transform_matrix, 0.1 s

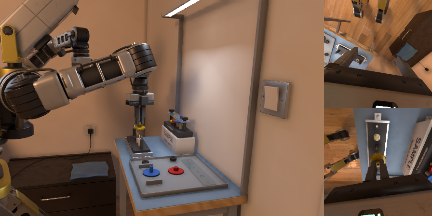R 476 -39 922, -1 0 -100, 100 -8 -1, 11. L 292 137 1064, 0 0 -100, 0 100 0, 110. Base. Camera -40 -886 1168, 59 79 -18, 80 -59 3
right matrix: 0.078 0.997 -0.006 0.476 0.997 -0.078 0.000 -0.039 -0.001 -0.006 -1.000 0.922; gripper: 0.011
left matrix: -1.000 -0.002 0.000 0.292 -0.002 1.000 0.001 0.137 0.000 0.001 -1.000 1.064; gripper: 0.110
base: 0.000 0.000 0.000

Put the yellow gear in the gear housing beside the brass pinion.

right matrix: 0.086 0.996 -0.002 0.479 0.996 -0.086 0.001 -0.014 0.001 -0.002 -1.000 0.915; gripper: 0.000
left matrix: -1.000 -0.002 0.000 0.292 -0.002 1.000 0.000 0.137 0.000 0.000 -1.000 1.064
